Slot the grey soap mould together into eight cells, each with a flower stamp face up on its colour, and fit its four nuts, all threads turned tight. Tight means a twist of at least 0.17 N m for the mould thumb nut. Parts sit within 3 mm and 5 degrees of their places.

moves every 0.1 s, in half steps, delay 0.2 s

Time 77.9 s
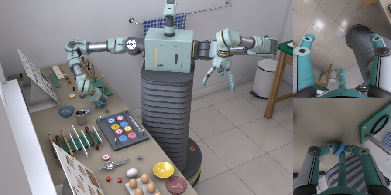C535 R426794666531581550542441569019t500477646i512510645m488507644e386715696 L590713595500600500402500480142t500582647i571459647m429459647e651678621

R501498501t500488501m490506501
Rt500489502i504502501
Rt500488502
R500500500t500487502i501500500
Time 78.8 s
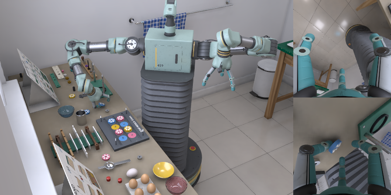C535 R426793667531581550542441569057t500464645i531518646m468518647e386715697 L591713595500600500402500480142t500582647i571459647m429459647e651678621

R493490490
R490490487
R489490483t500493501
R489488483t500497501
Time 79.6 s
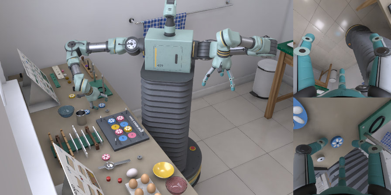C535 R423790662531581550542441569066t500451648i532518647m468518647e386715695 L590713595500600500402500480142t500582647i571459647m429459647e651678621

R497488494t500507499
hold
hold
hold
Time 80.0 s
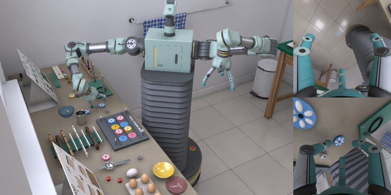C535 R422788659531581550542442569059t500462647i532518647m468518647e386716694 L590712595500600500402500480142t500582647i571459647m429459647e651678621

hold
R503474500499500501500
R507450493497496503500
R518426472487488507500
R530422447478478512500
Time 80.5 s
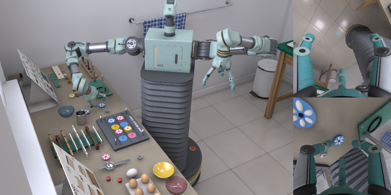C535 R422785659531581550542442569058t500463647i532518647m468518647e386715694 L590713595500600500402500480142t500582647i571459647m429459647e651678621

R548434414463464516500
R562452388453452520500
R568474377446446518500
R567486382447448514500
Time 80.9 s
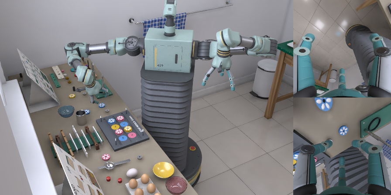C535 R427773648517590540534457583058t500463647i532518647m468518647e386716690 L590712595500600500402500480142t500582647i571459647m429459647e651678621

R556494400452456507500
R546496418459464503500
R533498441470474501500
R522498460480482499500
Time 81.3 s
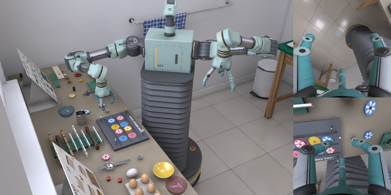C535 R438771627501599512508488599058t500463647i532518647m468518647e389723671 L591713595500600500402500480142t500582647i571459647m429459647e651678621

R512498481489490500500
hold
hold
hold
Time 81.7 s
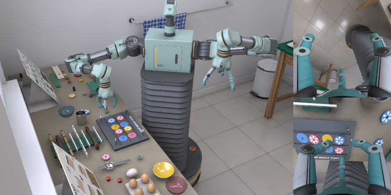C535 R441771619500600500498500600058t500463647i532518647m468518647e391725666 L591713595500600500402500480142t500582647i571459647m429459647e651678621

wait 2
B498499501
B490494505
B479488510
B467481515
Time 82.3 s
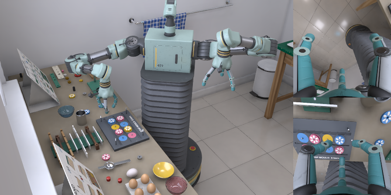C535 R441771619500600500497500600058t500463647i532518647m468518647e391725666 L591713595500600500402500480142t500582647i571459647m429459647e651678622

B458475520
B450470524
B445466527
B441464528
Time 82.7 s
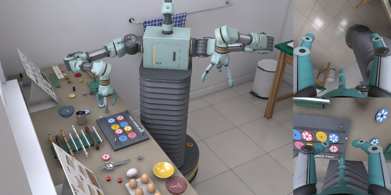C535 R440771628500600500494500600058t500463647i532518647m468518647e386725674 L590713609500600500403500476142t500582647i571459647m429459647e649678639

B441464528
B442465528
R500498500 B446468526
B452471523
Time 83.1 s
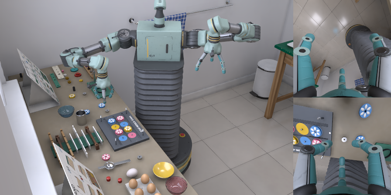C535 R434771646500600500486500599058t500463647i532518647m468518647e378725687 L585712639500600500405500469142t500582647i571459647m429459647e641678672

B460477519
B470482514
B481489509
hold
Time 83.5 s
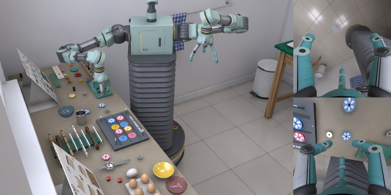C535 R427771661500600500480500598058t500463647i532518647m468518647e370725697 L579712664500600500407500462142t500582647i571459647m429459647e633678700

hold
hold
hold
hold
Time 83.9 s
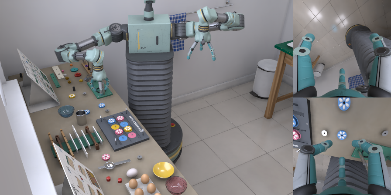C535 R426772664500600500478500598058t500463647i532518647m468518647e368725700 L577712670500600500408500461142t500582647i571459647m429459647e631678707

hold
hold
hold
hold
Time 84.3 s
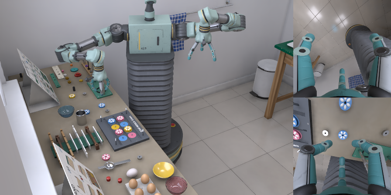C535 R426771664500600500478500598058t500463647i532518647m468518647e367725700 L577712670500600500408500461142t500582647i571459647m429459647e631678707

hold
hold
hold
R497506503500492500500
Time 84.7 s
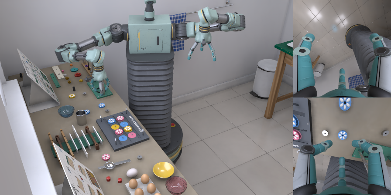C535 R426772664500600500478500598058t500463647i532518647m468518647e367725700 L577713669500600500408500461142t500582647i571459647m429459647e631678707

R494518503500486500500
R493548501500484500500
R496574501500488500500
R499588501
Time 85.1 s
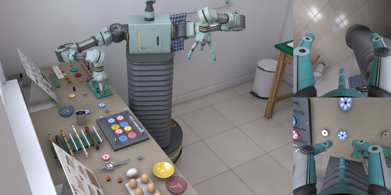C535 R426773664500600500474500597058t500463647i532518647m468518647e367725701 L577712670500600500408500461142t500582647i571459647m429459647e631678707

R500584503
R500566503
R500546503
R500524503
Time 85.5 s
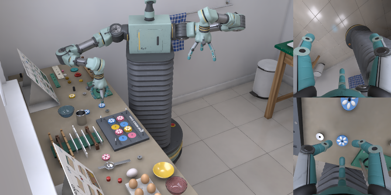C535 R425787664500600500469500595058t500463647i532518647m468518647e367731703 L577713669500600500408500461142t500582647i571459647m429459647e631678707

hold
hold
hold
hold
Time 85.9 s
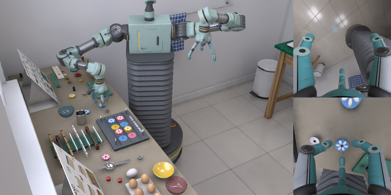C535 R425793664500600500469500595058t500463647i532518647m468518647e368734704 L577713669500600500408500461142t500582647i571459647m429459647e631678707

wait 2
R499508499499498499500t500506500i496498500m504497500
R499520499
R499524499t500506500i496498500m504497500
R500518500t500506500i496498500m505498500
R500508500t500506500i496498500m504498500
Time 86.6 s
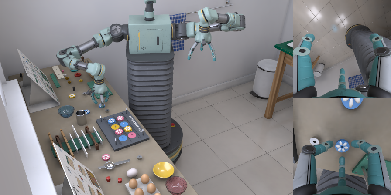C535 R425795664501600500468500595051t500467647i530517647m470517647e368734705 L577713669500600500408500461142t500582647i571459647m429459647e631678707

Rt500506500i496498500m504498500
Rt500506500i496498500m504497500
Rt500506500i496498500m504497500
Rt500501500i499499500m501499500
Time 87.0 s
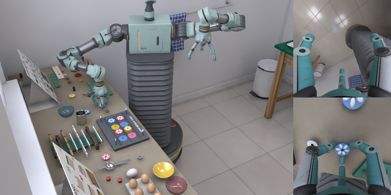C535 R425797663501600500468500595041t500474647i526515646m475514647e368736705 L577713669500600500408500461142t500582647i571459647m429459647e631678707

Rt500504498i495497498m505497498
Rt500507496i491494496m510494496
Rt500510496i489493495m512493495
hold
hold
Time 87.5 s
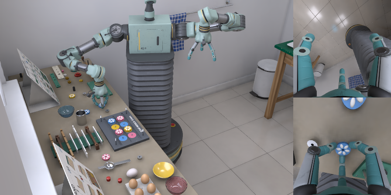C535 R425797664501600500468500595037t500476647i524514646m476514647e368736705 L577713669500600500408500461142t500582647i571459647m429459647e631678707

R500496503t500508497
R500490503
R501470501
R506448494499498501500
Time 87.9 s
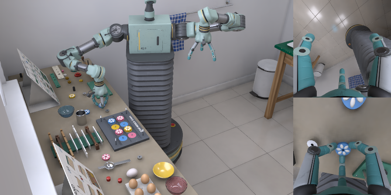C535 R425797664501600500468500595036t500477646i524514646m477514646e368736705 L577713669500600500408500461142t500582647i571459647m429459647e631678707

R519430479499492501500
R535428458500484500500
R558442431500472500500
R578462404501462501500
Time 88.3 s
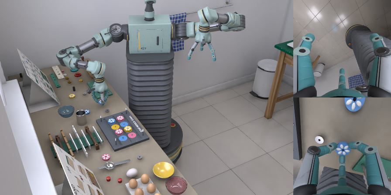C535 R427789662500600499466501594036t500477646i524514646m477514646e368733703 L577712670500600500408500461142t500582647i571459647m429459647e631678707

R592480388501454501500
R598490380500450500500
R599494378499450499500
R598496382497452500500
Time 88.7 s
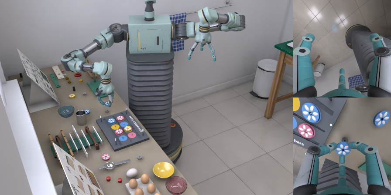C535 R440783644500600500445500583036t500477646i524514646m477514646e380732685 L577713669500600500408500461142t500582647i571459647m429459647e631678707

R589496391497456500500
R579502403497460500500
R561512422497468500500
R547522445499476499500e573512467
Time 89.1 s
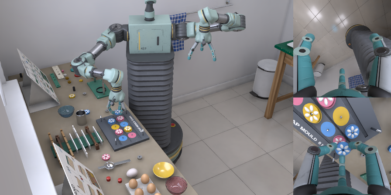C535 R457782623500600500423500564036t500477646i524514646m477514646e399729667 L578713669500600500408500461142t500582647i571459647m429459647e631678707

R526528470499486499500
R510528488499494499500
R500518500
R497508503
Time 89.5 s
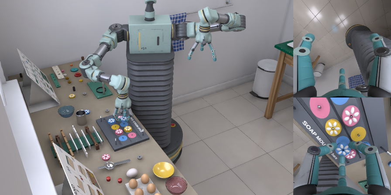C535 R466786613500600500415500553036t500477646i524514646m477514646e412729660 L578713669500600500408500461142t500582647i571459647m429459647e631678707

hold
hold
hold
hold
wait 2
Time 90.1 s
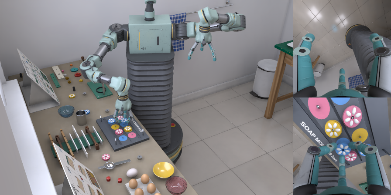C535 R466788613500600500415500552036t500477646i524514646m477514646e412731660 L578713669500600500408500461142t500582647i571459647m429459647e631678707

hold
R496496501
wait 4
R499500501
R499504501
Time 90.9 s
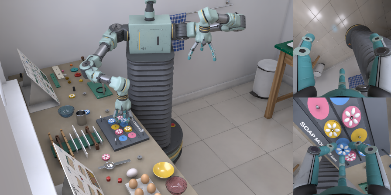C535 R465788613500600500415500553036t500477646i524514646m477514646e412731660 L578713669500600500408500461142t500582647i571459647m429459647e631678707

R499508501
R499510501
R499512501
R497512503
R498510504
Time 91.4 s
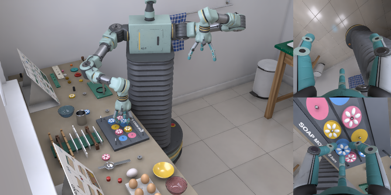C535 R465790613500600500415500553036t500477646i524514646m477514646e412732661 L578713669500600500408500461142t500582647i571459647m429459647e631678707

R498508504
R499508501
R499510501i490495496m511493495
R499506501
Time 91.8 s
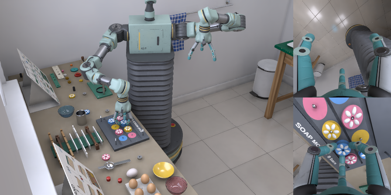C535 R465792613500600500415500553036t500477647i524514646m477514646e412733661 L578713669500600500408500461142t500582647i571459647m429459647e631678707

R499502501
hold
hold
Rt500505498i494496498m507496497
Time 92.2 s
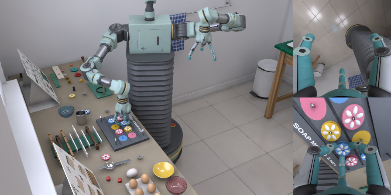C535 R465794613500600500415500553036t500477647i523514646m477513646e413734661 L578713669500600500408500461142t500582647i571459647m429459647e631678707

R499496501t500501500i499499500m501499500
Rt500499500i501501500m499501500
R497490503t500498500i502501500m498501500
R497470503t500496500i503502500m497502500
R493448507t500491500i506503500m495503500
R480436519500502500500t500489500i507504500m493504500
R458440537500506500500i505502500m495503500
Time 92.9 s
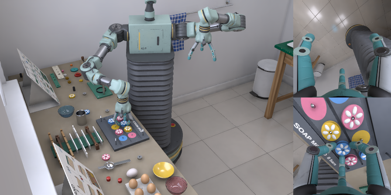C535 R465792613500600500415500553041t500474647i525515646m474515646e412733661 L578713669500600500408500461142t500582647i571459647m429459647e631678707

R428456560500512500500
R402472579500516500500i501500500
R383488595500518500500e385504579
R376494601500520500500e383506595
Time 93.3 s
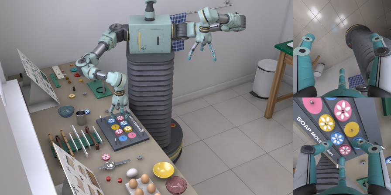C535 R459782618500600499417501555057t500463647i532518646m468518647e404727664 L578713669500600500408500461142t500582647i571459647m429459647e631678707

R374498606503520500500
R373498607503520500500
R374498606503520500500
R374498606500520500500
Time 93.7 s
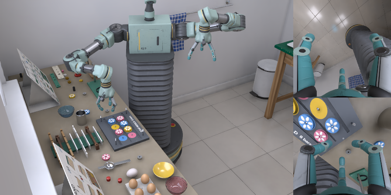C535 R438781635500600499424501565058t500463647i532518646m468518647e383727680 L577712669500600500408500461142t500582647i571459647m429459647e631678707

R374498606500522500500
R373498604501520501500
R373498604501520501500
R373498604501520501500
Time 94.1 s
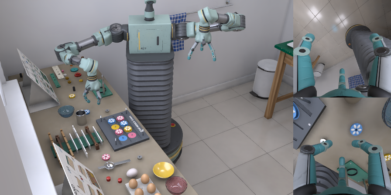C535 R415781654500600499432501574058t500463647i532518646m468518647e365723704 L577713669500600500408500461142t500582647i571459647m429459647e631678707

R376498604500520500500
R377500603500520500500
R389508595500518500500
R402520582500516500500
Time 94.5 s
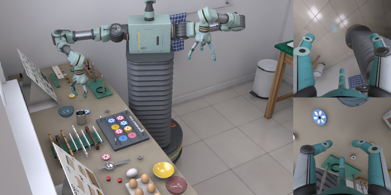C535 R392781672500600500442500582058t500463647i532518646m468518647e356709732 L577712669500600500408500461142t500582647i571459647m429459647e631678707

R429540559500512500500
R452554540500508500500e502498520
R478552521
R491540508
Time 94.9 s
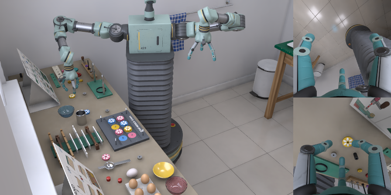C535 R374784688500600499451501587058t500463647i532518646m468518647e357696749 L577712670500600500408500461142t500582647i571459647m429459647e631678707

R500522503
hold
hold
hold
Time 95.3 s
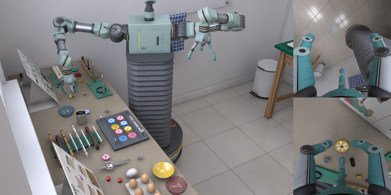C535 R371793690500600500452501588058t500463647i532518646m468518647e356697749 L577712669500600500408500461142t500582647i571459647m429459647e631678707

hold
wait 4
R504496502
hold
hold
